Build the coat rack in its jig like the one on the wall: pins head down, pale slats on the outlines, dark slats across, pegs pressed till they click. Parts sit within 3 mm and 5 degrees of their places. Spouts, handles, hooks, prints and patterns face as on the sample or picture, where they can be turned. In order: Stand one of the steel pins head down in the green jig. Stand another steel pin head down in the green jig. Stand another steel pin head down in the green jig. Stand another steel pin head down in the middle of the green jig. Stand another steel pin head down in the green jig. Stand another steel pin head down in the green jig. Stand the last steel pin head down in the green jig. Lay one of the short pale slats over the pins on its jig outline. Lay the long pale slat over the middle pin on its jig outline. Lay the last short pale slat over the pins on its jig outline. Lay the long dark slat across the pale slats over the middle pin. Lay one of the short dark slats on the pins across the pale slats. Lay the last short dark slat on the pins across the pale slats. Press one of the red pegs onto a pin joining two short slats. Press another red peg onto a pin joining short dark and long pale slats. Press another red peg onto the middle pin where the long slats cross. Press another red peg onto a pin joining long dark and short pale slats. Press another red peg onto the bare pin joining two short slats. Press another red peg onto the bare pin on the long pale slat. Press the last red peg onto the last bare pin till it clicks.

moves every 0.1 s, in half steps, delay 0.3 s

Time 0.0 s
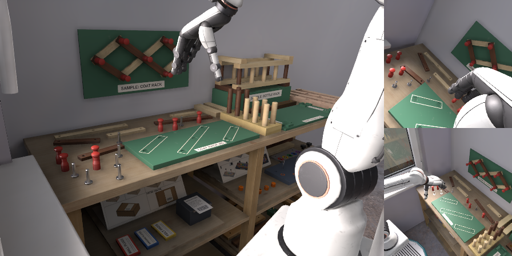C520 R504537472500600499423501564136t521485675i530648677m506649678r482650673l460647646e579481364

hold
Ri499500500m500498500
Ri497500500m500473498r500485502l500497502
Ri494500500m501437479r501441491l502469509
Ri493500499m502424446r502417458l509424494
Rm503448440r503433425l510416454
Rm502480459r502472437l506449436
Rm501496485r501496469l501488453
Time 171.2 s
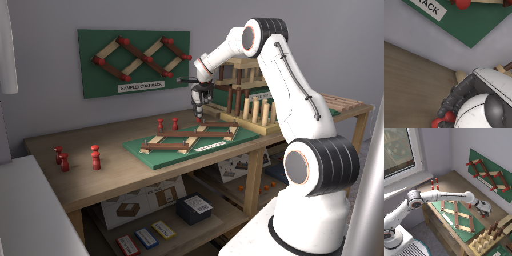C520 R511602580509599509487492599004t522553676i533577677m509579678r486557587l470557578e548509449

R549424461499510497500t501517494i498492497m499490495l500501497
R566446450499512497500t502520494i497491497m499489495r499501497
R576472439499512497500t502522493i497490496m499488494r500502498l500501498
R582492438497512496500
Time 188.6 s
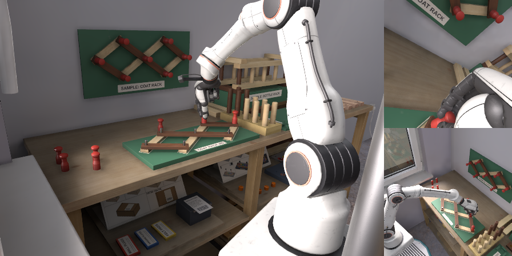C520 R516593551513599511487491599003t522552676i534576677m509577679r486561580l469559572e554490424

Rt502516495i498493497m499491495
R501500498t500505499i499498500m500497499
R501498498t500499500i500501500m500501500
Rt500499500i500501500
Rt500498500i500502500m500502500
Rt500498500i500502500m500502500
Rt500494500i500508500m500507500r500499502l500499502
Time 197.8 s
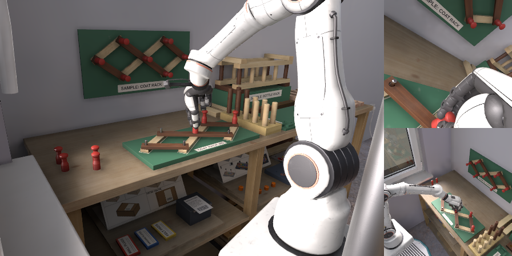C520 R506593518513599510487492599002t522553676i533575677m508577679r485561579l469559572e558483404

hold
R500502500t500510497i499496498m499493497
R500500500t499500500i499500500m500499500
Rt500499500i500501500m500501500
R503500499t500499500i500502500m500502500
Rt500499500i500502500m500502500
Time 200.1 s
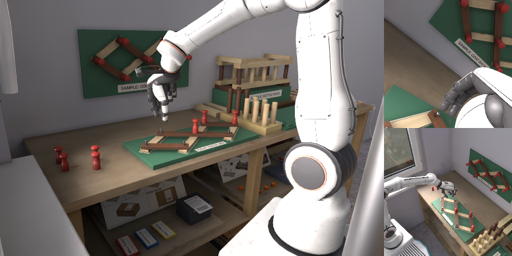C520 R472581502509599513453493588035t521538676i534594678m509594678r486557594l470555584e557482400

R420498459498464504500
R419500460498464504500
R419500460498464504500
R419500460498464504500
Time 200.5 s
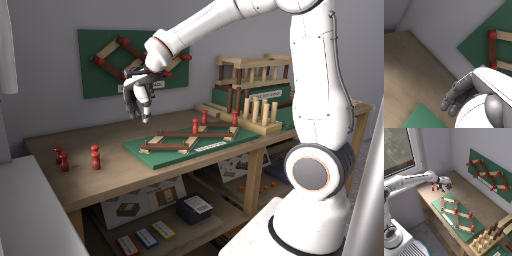C520 R454581493505599514431493572035t521538676i534594678m509594678r486557594l470555584e553483401

R421500461498464504500
R421502461497464505500
R419506460497464505500
R419512460498464504500
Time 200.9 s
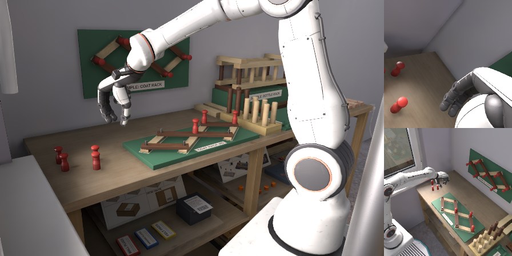C520 R436581484501599514414494551035t521538676i534594678m509594678r486557594l470555584e546485405

R421522461498464504500
R419530460498466504500
R419536460498474504500
R424538463498482504500
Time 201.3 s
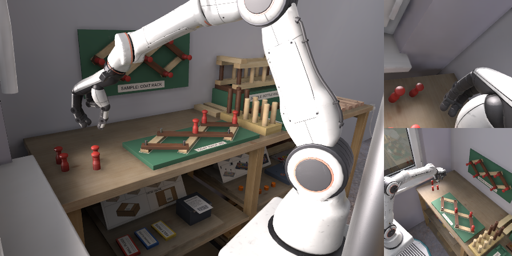C520 R418582475497599513404494526035t521538676i534594678m509594678r486557594l470555584e537489409

R442530473498490504500
R460522481
R481510492
hold
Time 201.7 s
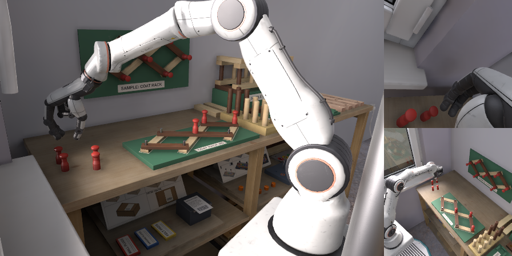C520 R400590466494599511400494506035t521538676i534594678m509594678r486557594l470555584e524497413

hold
hold
hold
hold
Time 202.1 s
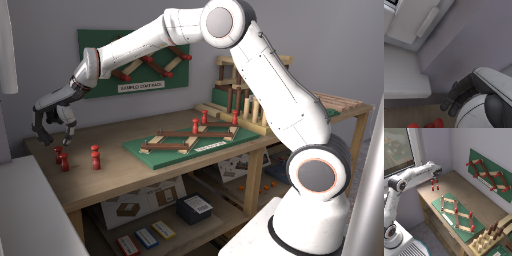C520 R395593464493599510400493504035t521538676i534594678m509594678r486557594l470555584e520500414

R504498502
hold
hold
hold
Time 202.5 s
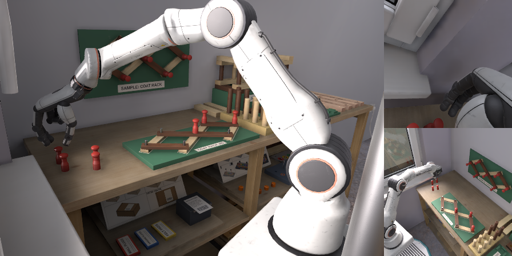C520 R395593464493599510400492505035t521538676i534594678m509594678r486557594l470555584e520500414

R503510499
R503522499
R503534499
R502536501
R502530501
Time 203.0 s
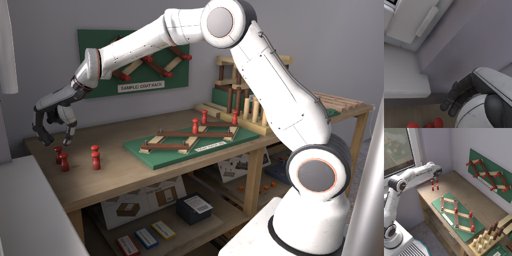C520 R395594464493599510400492505035t521538676i534594678m509594678r486557594l470555584e520500414

R502522501
R503512499
hold
hold
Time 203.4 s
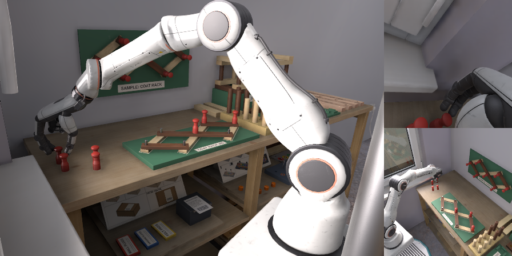C520 R395601464493599510400492505035t521538676i534594678m509594678r486557594l470555584e518502415

hold
hold
hold
R503496499
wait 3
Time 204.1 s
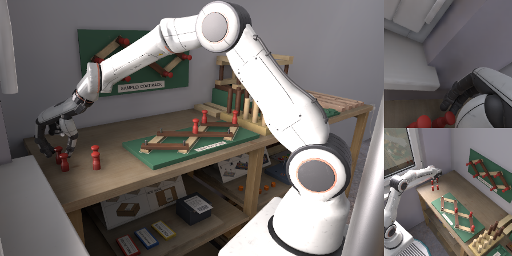C520 R395603464493599510400492505035t521538676i534594678m509594678r486557594l470555584e518503416

R502500501t500504500i500495500m500495500
hold
Rt500504500i500495500m500495500
Rt500503500i500495500m500495500
Rt500503500i500495500m500495500
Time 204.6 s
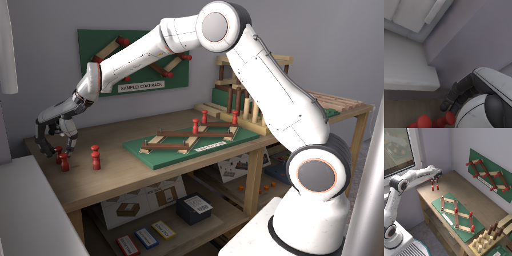C520 R395603464493599510400492505030t521540676i534591678m509591678r486557594l470555584e518503416

Rt500503500i500495500m500495500
Rt500504500i500495500m500495500
Rt500504500i500495500m500495500
Rt500504500i500495500m500495500
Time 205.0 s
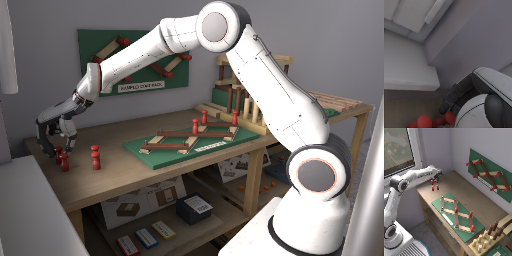C520 R395603464493599510400492505019t522544676i534585678m509585678r486557594l470555584e518503416

Rt500504500i500494500m500495500
Rt499504500i500494500m500494500
Rt500503499i499498499m500498499r500500499
R503496499t501512496i498496497m500495496r500501496l500501498
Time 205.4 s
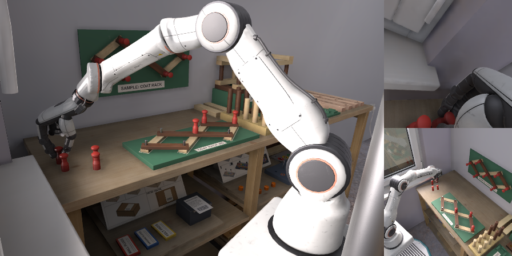C520 R395603464493599510400492505009t522549676i534579678m509579678r486557594l470555584e518503416

R503486499t502521493i498493496m499492494r500500496l501500496
R504470502t502521492i498491496m499490494r500500496l501501496
R519456511t502520493i498490496m499489495r500500496l501501496
R538448523499502502500r500500496l501501496
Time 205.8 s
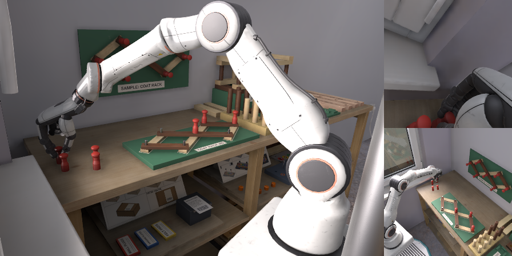C520 R395603464493599510400492505005t522551676i533577678m509578678r486557592l470556583e518503416

R554436534500506500500t501518494r500501496l500501497
R562434541500508500500r500501496l500501497
R573438546501510498500
R580450550501512498500r499501496l500501497
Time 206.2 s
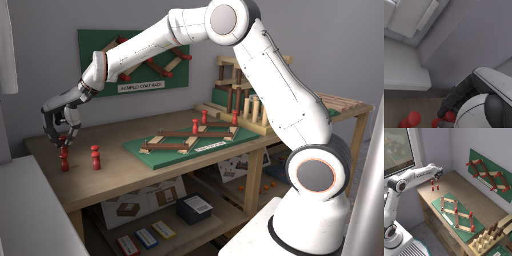C520 R400593467492599511401491506003t523553675i534576677m508577678r486557586l470557577e522499415

R583470552501512498500
R587486554501512498500
R587496557501514498500r500502498l500501499
R587498557501514498500
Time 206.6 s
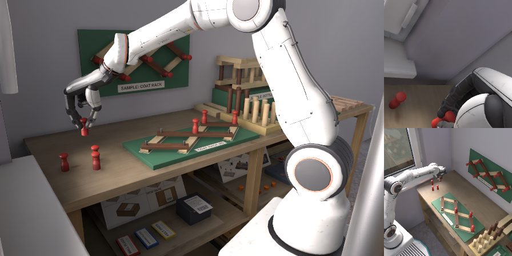C520 R415582478492599512401491514003t522553676i534576677m508577678r486558582l470558574e533492413

R587500557502512496500
R589500558502512496500
R590500556501514498500
R587500554501512498500
